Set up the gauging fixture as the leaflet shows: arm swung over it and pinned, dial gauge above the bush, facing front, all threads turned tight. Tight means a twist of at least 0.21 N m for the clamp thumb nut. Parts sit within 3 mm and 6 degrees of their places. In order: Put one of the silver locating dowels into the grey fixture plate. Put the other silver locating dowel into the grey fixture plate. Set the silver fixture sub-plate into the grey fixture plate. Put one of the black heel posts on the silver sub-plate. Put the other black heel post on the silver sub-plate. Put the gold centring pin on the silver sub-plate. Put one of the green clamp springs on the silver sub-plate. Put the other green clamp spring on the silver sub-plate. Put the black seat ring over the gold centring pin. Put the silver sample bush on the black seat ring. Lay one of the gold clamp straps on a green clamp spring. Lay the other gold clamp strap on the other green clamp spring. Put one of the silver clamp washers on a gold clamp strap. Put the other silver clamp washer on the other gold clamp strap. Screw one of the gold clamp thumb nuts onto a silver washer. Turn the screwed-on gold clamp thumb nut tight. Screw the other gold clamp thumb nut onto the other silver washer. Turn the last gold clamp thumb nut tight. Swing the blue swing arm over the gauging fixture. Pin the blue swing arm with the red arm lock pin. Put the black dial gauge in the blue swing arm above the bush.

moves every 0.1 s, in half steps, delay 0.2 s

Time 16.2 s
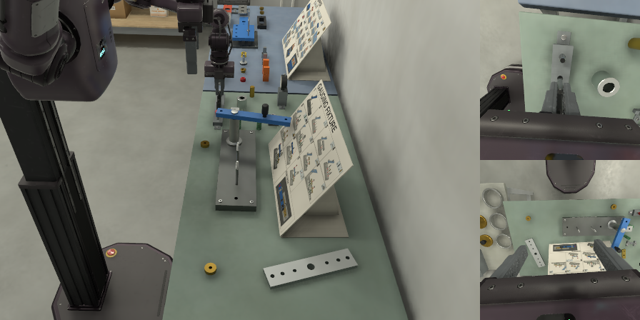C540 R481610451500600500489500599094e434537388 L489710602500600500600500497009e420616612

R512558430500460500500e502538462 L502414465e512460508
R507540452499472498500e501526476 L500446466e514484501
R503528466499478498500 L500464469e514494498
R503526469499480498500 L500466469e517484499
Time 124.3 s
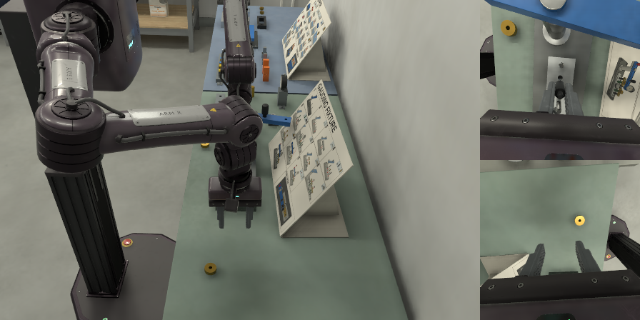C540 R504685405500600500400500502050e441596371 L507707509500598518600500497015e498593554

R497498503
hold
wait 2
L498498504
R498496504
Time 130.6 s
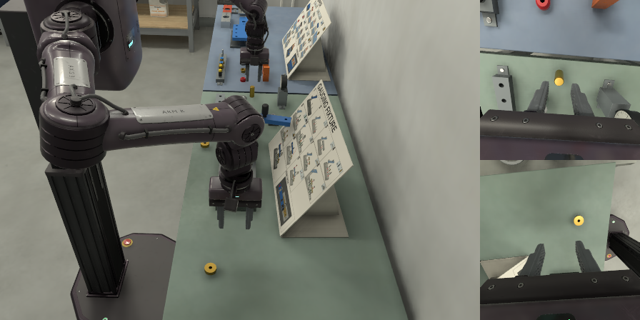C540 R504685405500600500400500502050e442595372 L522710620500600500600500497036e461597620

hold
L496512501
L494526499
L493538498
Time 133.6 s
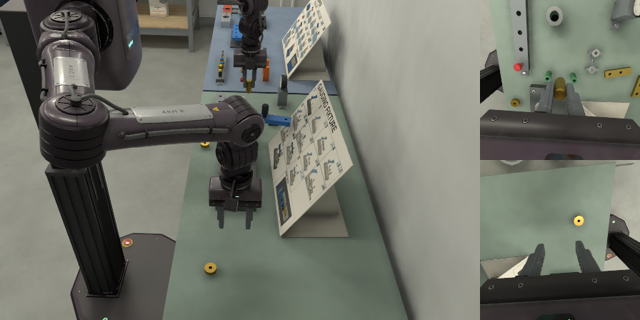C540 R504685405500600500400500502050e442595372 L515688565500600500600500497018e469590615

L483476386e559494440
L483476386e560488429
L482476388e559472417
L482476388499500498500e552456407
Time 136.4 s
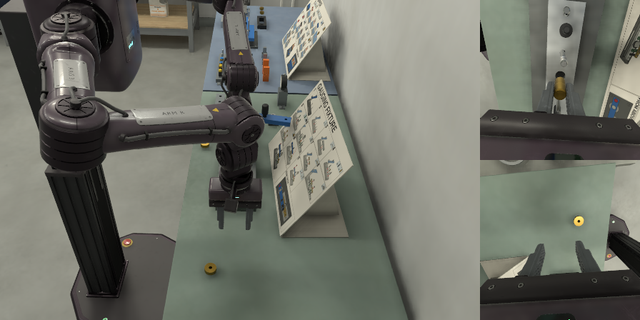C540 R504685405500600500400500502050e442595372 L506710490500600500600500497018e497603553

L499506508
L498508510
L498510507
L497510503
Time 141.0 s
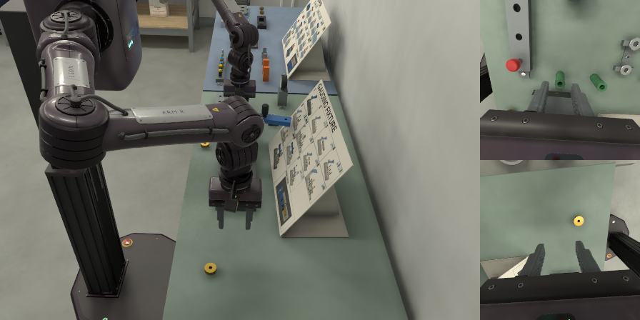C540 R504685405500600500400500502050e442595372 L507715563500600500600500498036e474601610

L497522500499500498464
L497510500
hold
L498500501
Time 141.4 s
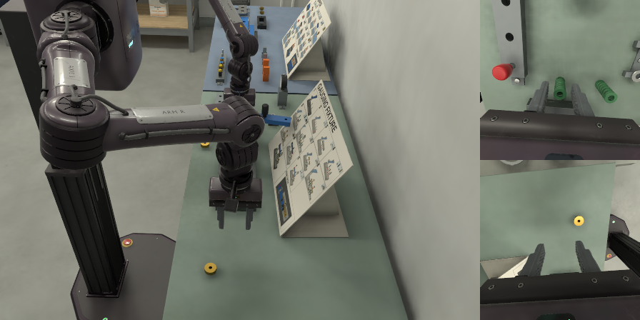C540 R504685405500600500400500502050e442595372 L508722563500600500600500498036e474603609

hold
hold
hold
hold
L498480501
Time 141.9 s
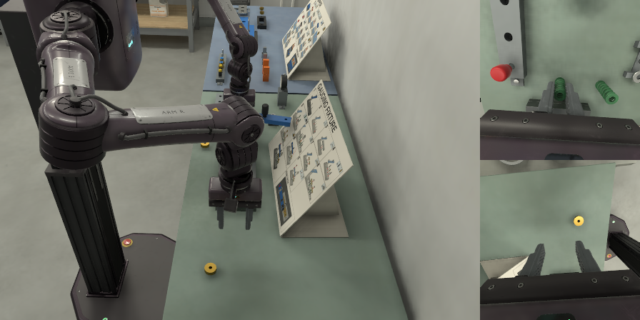C540 R504685405500600500400500502050e442595372 L508722563500600500600500498017e474603609

L497458500
L497430497
L496406493
L497392481
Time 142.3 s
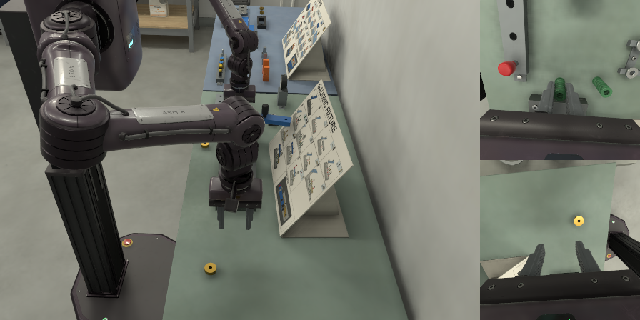C540 R504685405500600500400500502050e442595372 L508714563501600500600499498017e472600612

L497388469
L497394450e519458482
L498408432
L497434409
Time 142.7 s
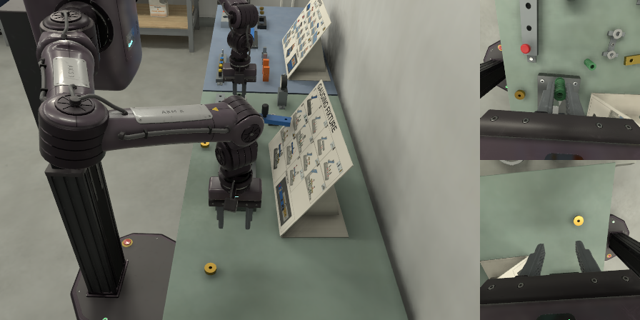C540 R504685405500600500400500502050e442595372 L507690556501600499600499498017e471591613

L494462390e568472420
L494490383e573474400
L495508385e565492397
L493518386
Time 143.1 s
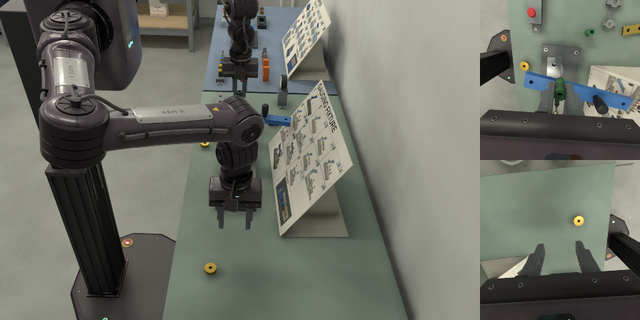C540 R504685405500600500400500502050e442595372 L507681533500600500600500498017e484584597

L493522389
L495524403
L494524421
L496522449
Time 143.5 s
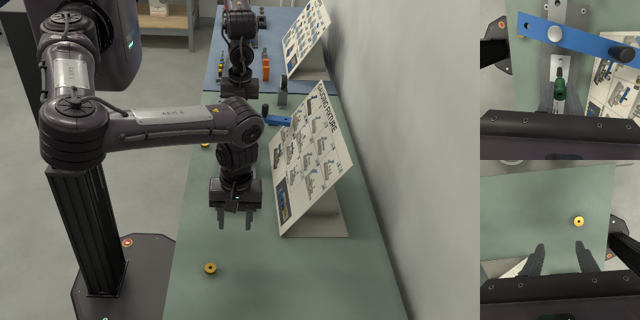C540 R504686405500600500400500502050e442595372 L507686509500600500600500498017e495588576

L497518471
L497510490
hold
L498500504
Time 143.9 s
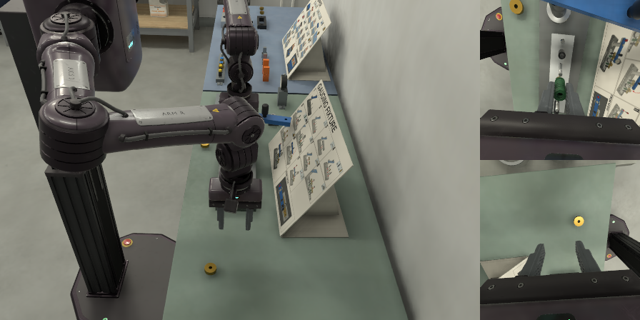C540 R504686405500600500400500502050e442595372 L506690500500600500600500498017e497592568

hold
hold
hold
L497500503
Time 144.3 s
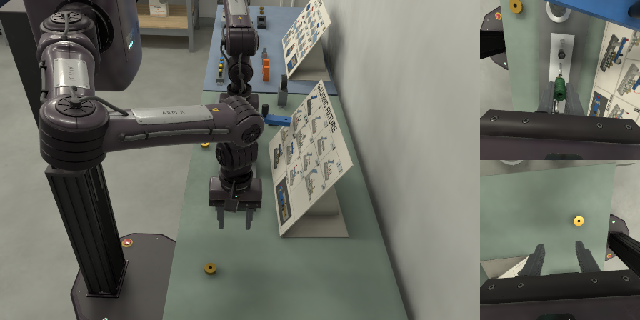C540 R504685405500600500400500502050e442595372 L507690501500600500600500498017e497592568

L498504507
L498506510
L498506510
L498506510
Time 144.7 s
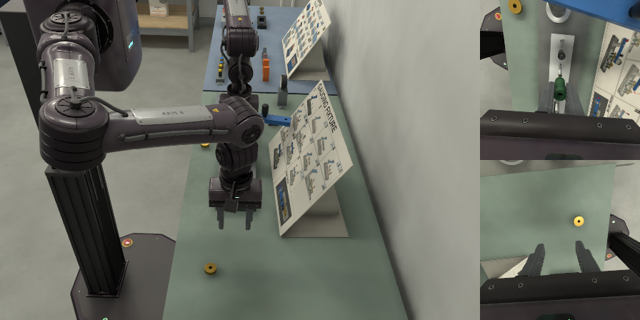C540 R504685405500600500400500502050e442595372 L507691501500600500600500498017e496592568

L498508507
L498510504
L498510504
L497510503
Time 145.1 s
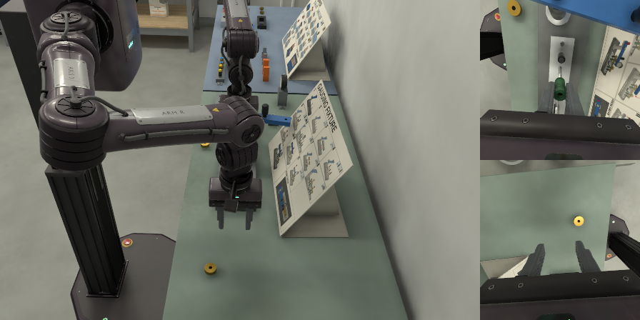C540 R504685405500600500400500502050e442595372 L507693502500600500600500498017e496593569

L498510501
L498506501e502496490
L497502503e502496493
hold
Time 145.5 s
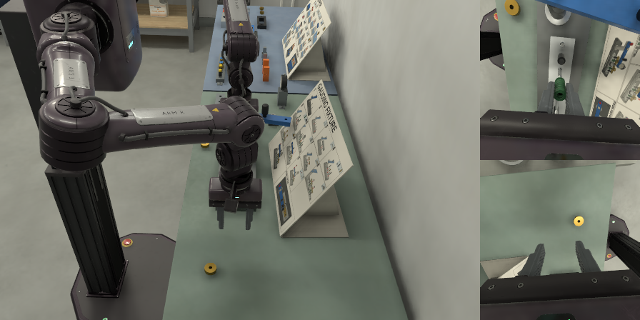C540 R504685405500600500400500502050e442595372 L507696502500600500600500498017e496594568

hold
hold
L500512503
L500528503
L497540503
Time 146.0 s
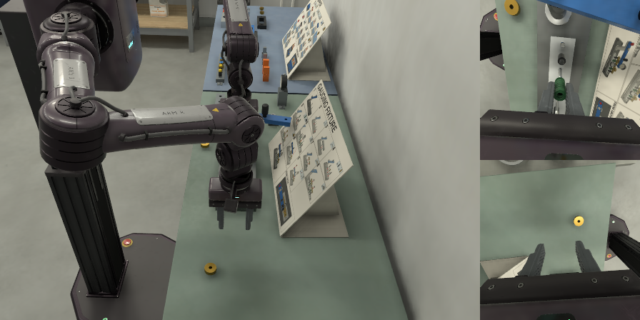C540 R504685405500600500400500502050e442595372 L507696502500600500600500498017e497595568

L497548503
L498550501
L498546501
L497536503
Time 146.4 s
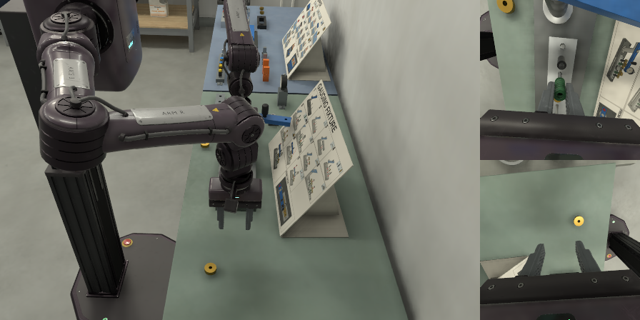C540 R504685405500600500400500502050e442595372 L507706502500600500600500498017e496601566

L497526503500500500512
L500514503
hold
hold
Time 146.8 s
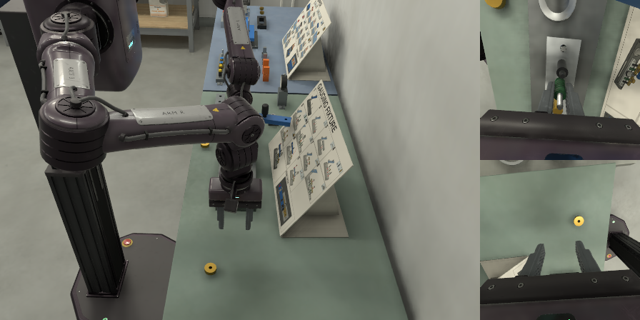C540 R504685405500600500400500502050e442595372 L507713503500600500600500498017e496605565

hold
L497498503
L497494503
L497478503
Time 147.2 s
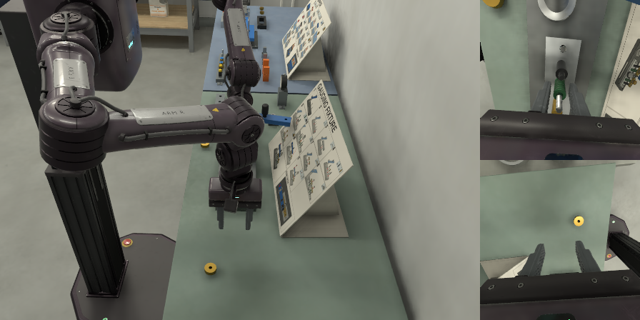C540 R504685405500600500400500502050e442595372 L507713503500600500600500498029e496605565

L497458503e502472506
L498436501e504458505
L500416503500502500507
L503400516
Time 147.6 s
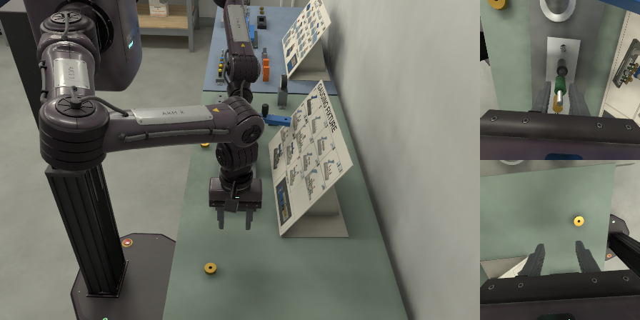C540 R504685405500600500400500502050e442595372 L507707503500600500600500498029e497599566

L508394532500500500500
L518410563e483444561
L529432591e472432570
L534460610e465444576
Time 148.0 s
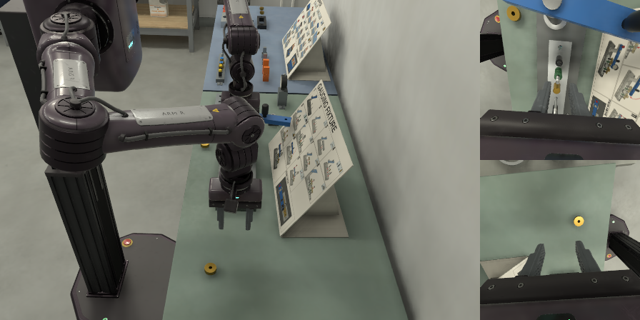C540 R504686405500600500400500502050e442595372 L508686507501600500600499497030e494587577

L536480615
L538498617
L539514616
L537532610
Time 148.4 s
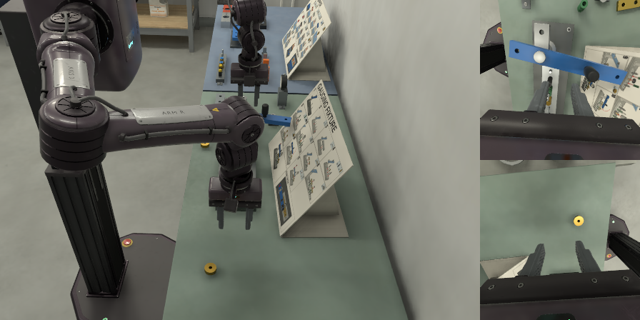C540 R504685405500600500400500502050e442595372 L516678531500600500600500497036e485579594

L533552602
L526574588
L519590570
L513592544
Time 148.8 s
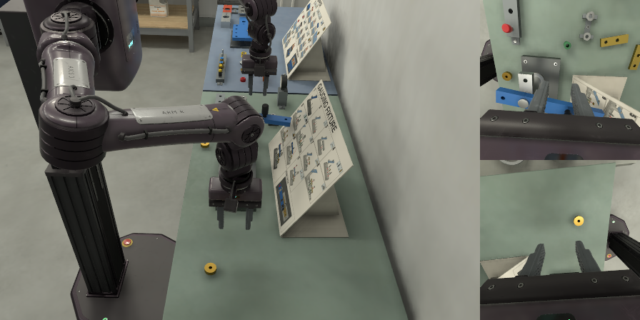C540 R504685405500600500400500502050e442595372 L524687554500600500600500497036e480585604

L506582523
L501560510
L498540504
L497518500
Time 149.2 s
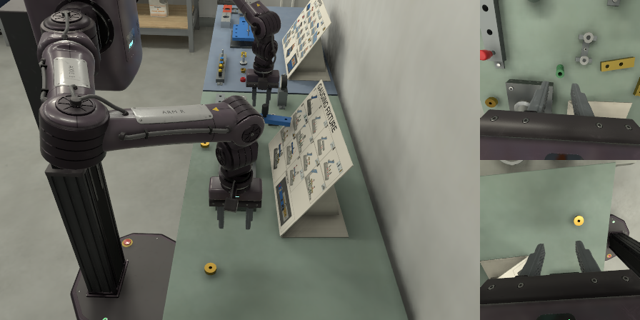C540 R504685405500600500400500502050e442595372 L527706563499600500600501497036e481594602

L497504500
hold
hold
hold
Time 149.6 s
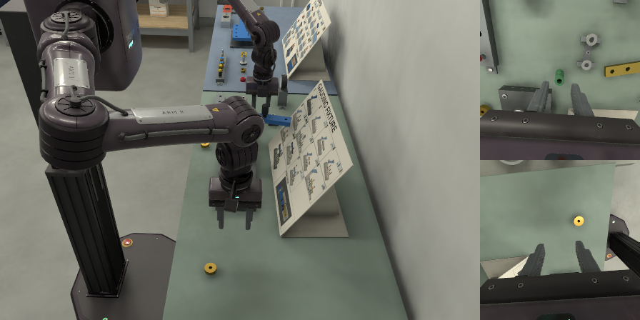C540 R504685405500600500400500502050e442595372 L527710563500600500600500497036e482596602

hold
L499500498
hold
L497498500
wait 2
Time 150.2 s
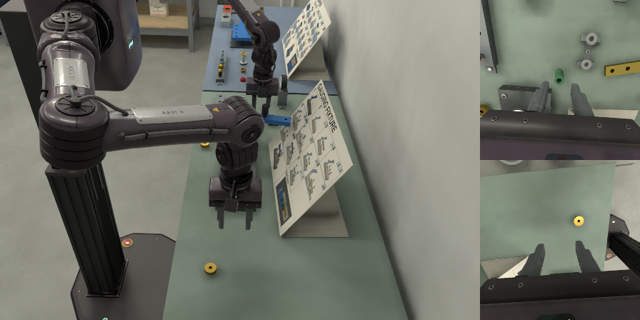C540 R504685405500600500400500502050e442595372 L527710562500600500600500497036e482596602

L497512503
L497528503
L496540501e513520481
L496542501e515518477
L497536503e510524484
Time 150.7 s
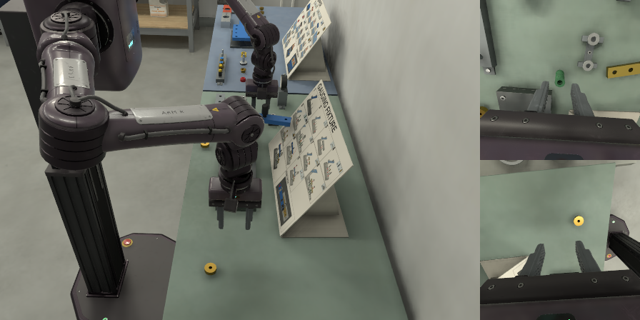C540 R504685405500600500400500502050e442596372 L527714563500600500600500497036e483598600

L498528501502500499464e505522488
L496518501e504516492
L500504500499500498500e505502491
L498502501e502504496
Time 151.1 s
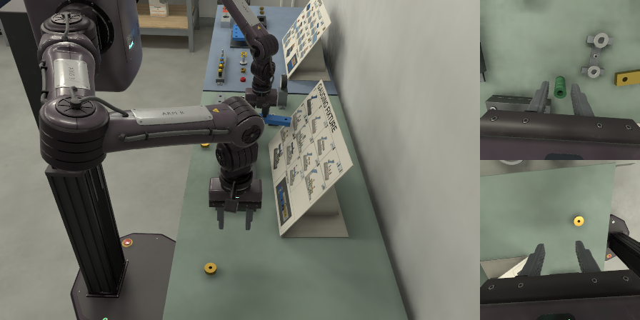C540 R504685405500600500400500502050e442596371 L527722563500600501600500497036e484602598

Le503502495
hold
hold
hold
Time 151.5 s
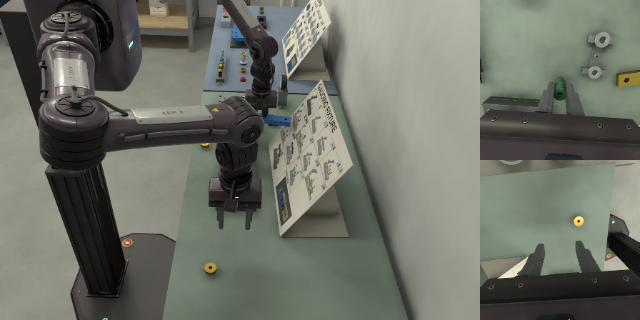C540 R504685405500600500400500502050e442595372 L527723563500600500600500497017e484602598

hold
L497480503
L496456501
L497428497
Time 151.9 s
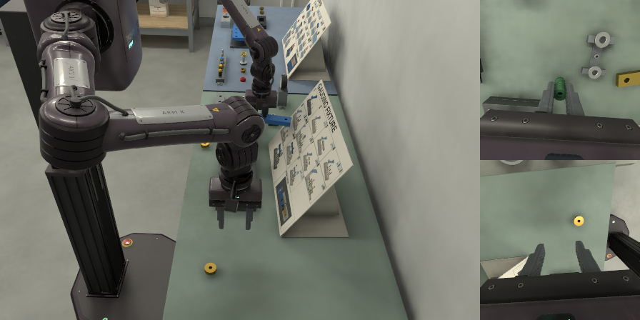C540 R504685405500600500400500502050e442595372 L527721563500600500600500497017e484601598

L497406490
L492392481
L489388468e494446505
L485396450e505450488
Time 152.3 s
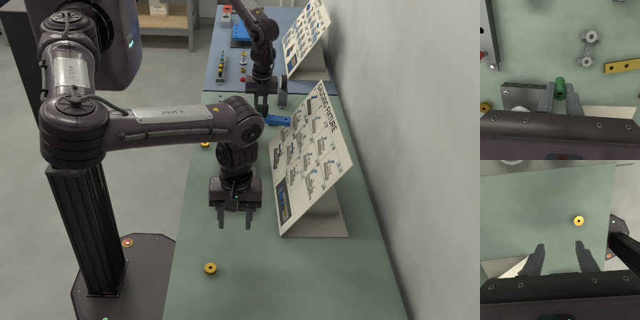C540 R504685405500600500400500502050e442595372 L526702560501600500600499497017e480592603

L479406431e514458476
L475426414e523470462
L474448400e535482445
L470472389e542492431
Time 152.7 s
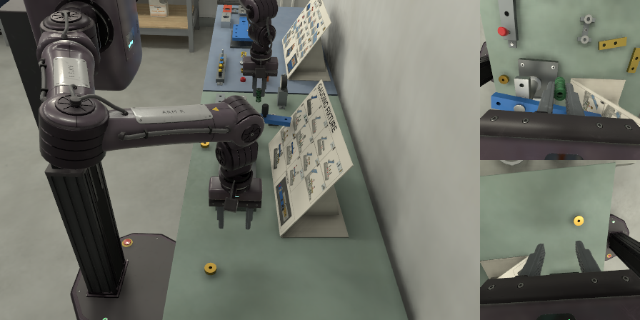C540 R504685405500600500400500502050e442595372 L522682546501600500600499497017e482582600

L468490386e544502419
L468500386e542508410
L468504386e537510407
L468510386e531518403
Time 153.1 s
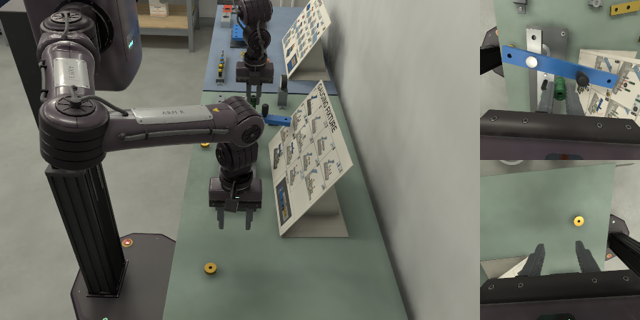C540 R504685405500600500400500502050e442595372 L517678520500600501600500497017e491581584

L468512386e524508394
L469514388e515498386
L470520392e507508393
L474528410e501524408
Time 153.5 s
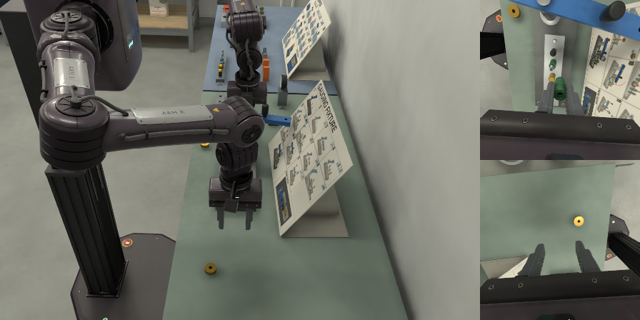C540 R504685405500600500400500502050e442595372 L510681495500600501600500497017e497582561

L478532430e497530424
L487530459e495524447
L493526482
L496514495
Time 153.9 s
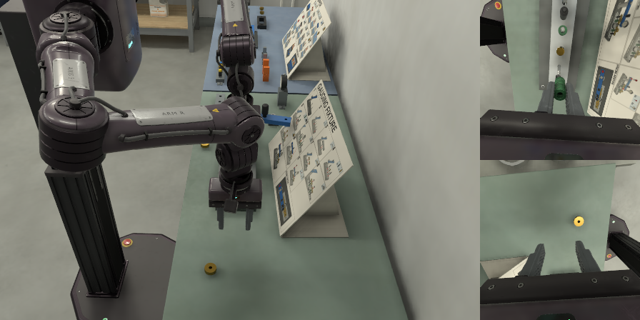C540 R504686405500600500400500502050e442595372 L506688478500600501600500497017e496587544

L497504503
hold
hold
hold
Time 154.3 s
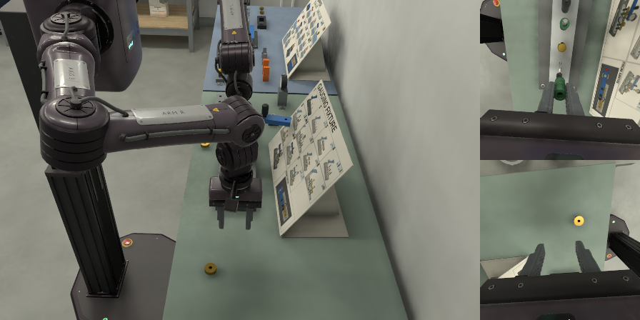C540 R504685405500600500400500502050e442595372 L506690478500600500600500497017e496589544

L498502504
L498504510
L497506513
L499506511
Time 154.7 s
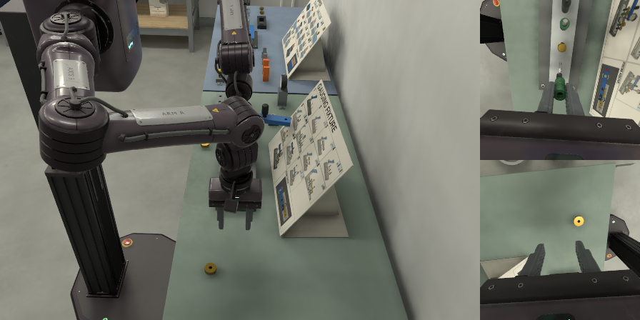C540 R504686405500600500400500502050e442595372 L506691478500600500600500497017e497589544

L498506510
L496508508
L497510505
L497510503
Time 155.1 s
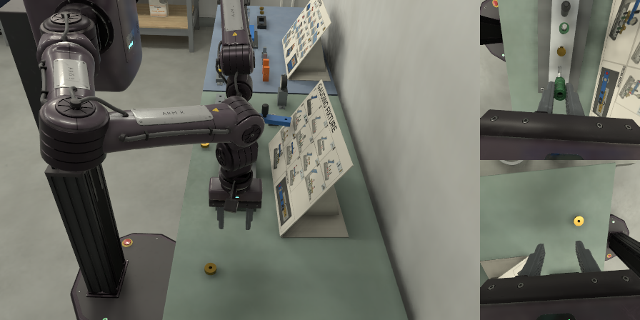C540 R504685405500600500400500502050e442595372 L506693480500600500600500497017e497590545

L498510501
L498510501
L497506503
hold
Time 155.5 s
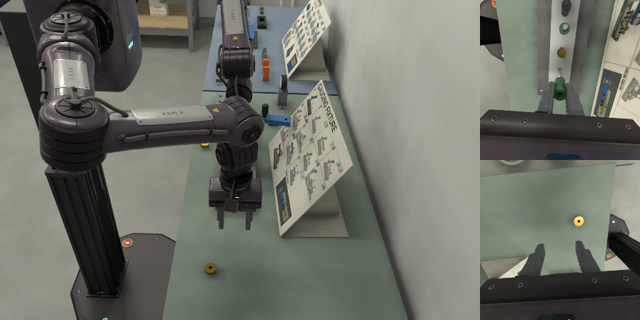C540 R504685405500600500400500502050e442595372 L506695480500600500600500497017e497592545

hold
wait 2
L498512501
L498528501
L497540503
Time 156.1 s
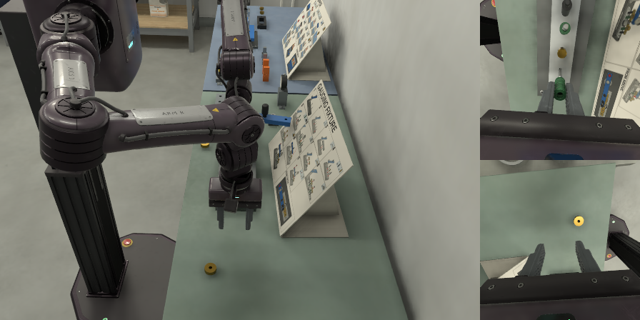C540 R504685405500600500400500502050e442595372 L506696480500600500600500497017e497593544

L497546503
L498550504
L500548503
L497538503
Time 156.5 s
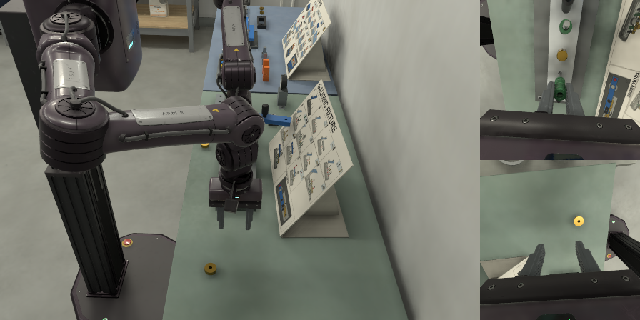C540 R504685405500600500400500502050e442595372 L506706480500600500600500497017e496599542

L496526501500498500512
L498512501
hold
hold
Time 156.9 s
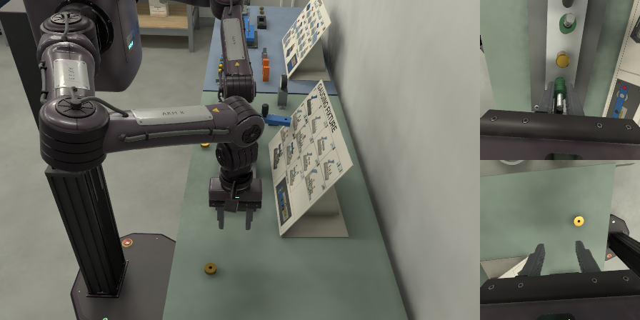C540 R504685405500600500400500502050e442595372 L506714480500600501600500498017e495603541

hold
hold
L498496504
L497480503e502486499
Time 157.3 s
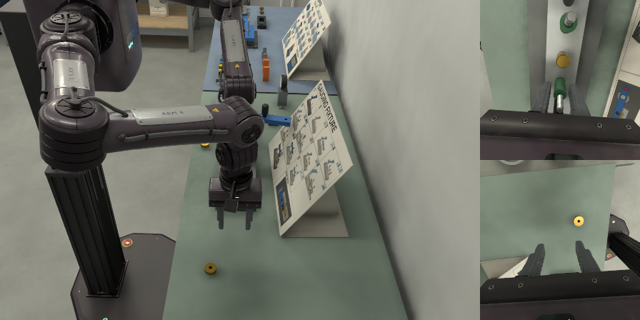C540 R504685405500600500400500502050e442595372 L506714480500600501600500498029e495603541

L497460503e504474502
L497440503e505464506
L498422504500502500535e506452510
L501406507
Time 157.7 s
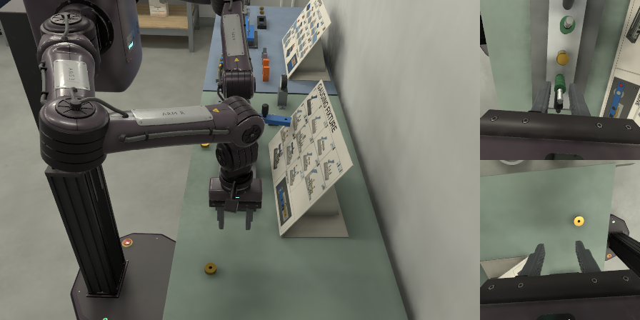C540 R504685405500600500400500502050e442595372 L506706480500600500600500498029e496598543

L503398516500504500500
L512400537500510500500
L522408557502516499500
L531430578503522497500e493444566
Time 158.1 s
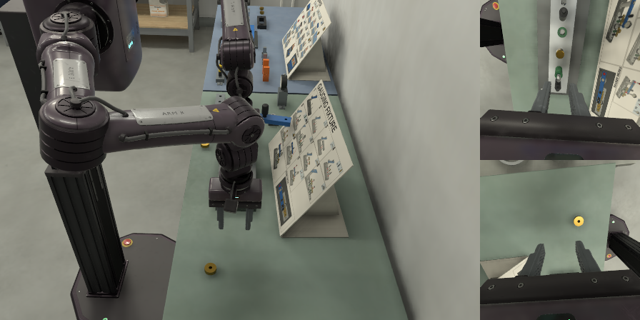C540 R504686405500600500400500502050e442595372 L508685484501600500600499494037e497585550

L540452594502526496500e488454573
L542474603502530496500e486470577
L544492609503530497500e483480574
L544504609503530497500e481486568
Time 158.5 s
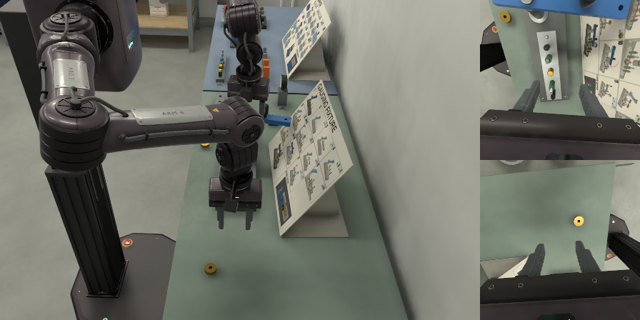C540 R504685405500600500400500502050e442595372 L516673503504600501597497474064e494574568

L544510606503530497500
L544514606505530496500
L544514609503530495500
L544512609502532496500
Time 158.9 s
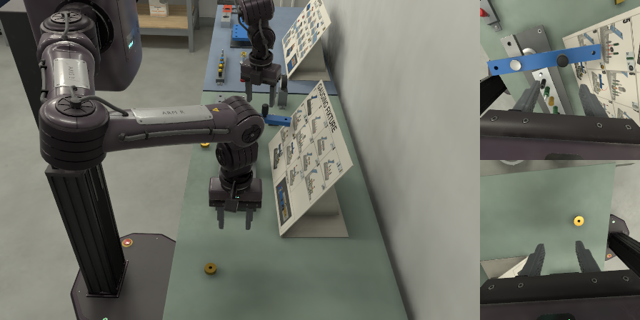C540 R504685405500600500400500502050e442595372 L526675526506600503588496453064e489572583

L544512609505532496500e477510550
L544514606505530496500e480524548
L543514608505530496500e479530546
L543514608505530496500e477534545
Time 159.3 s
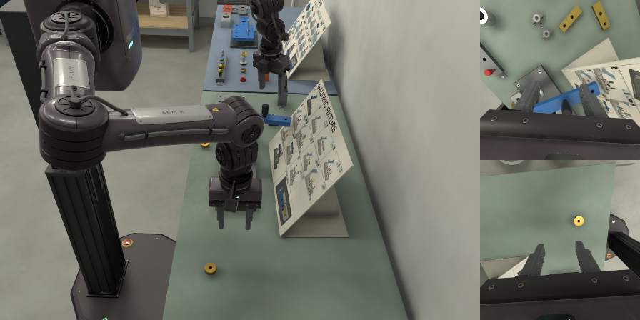C540 R504685405500600500400500502050e442595372 L536678550510599503574495433064e483575596

L543514608505530496500e483528533
L543514608505530496500e488526523
L544514606506530495500e490528519
L543516605507530496500e495528512
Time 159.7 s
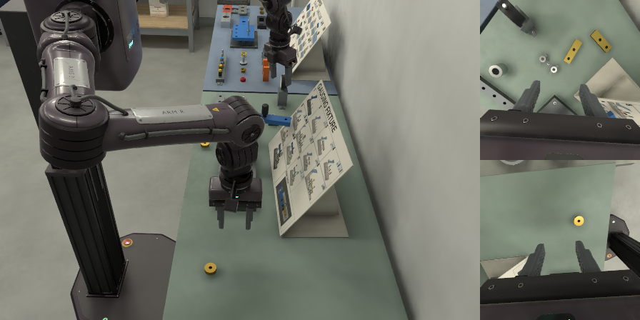C540 R504685405500600500400500502050e442595372 L546682574512599504557496418064e478581604

L542518600506530498500e501530504
L536518587505524496500e508520494
L528518571505518496500e509524492
L520514546503514497500e511526491
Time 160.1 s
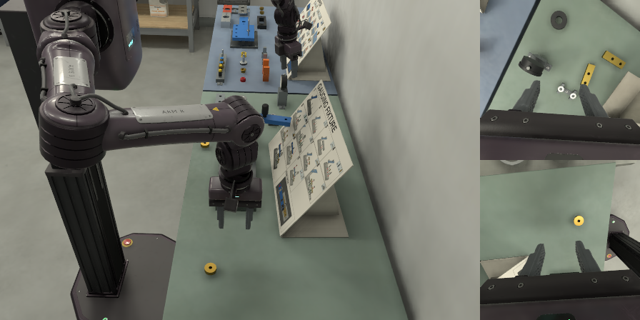C540 R504686405500600500400500502050e442595372 L555686596515599505539499408064e478586606

L509516529502508499500e511518491
L502510512e508512494
L500500503
hold
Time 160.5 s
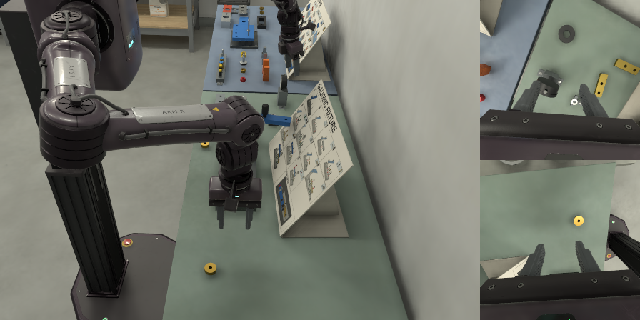C540 R504685405500600500400500502050e442595372 L559689603517598505532499405064e478590606

hold
hold
hold
B502501500
B510502500
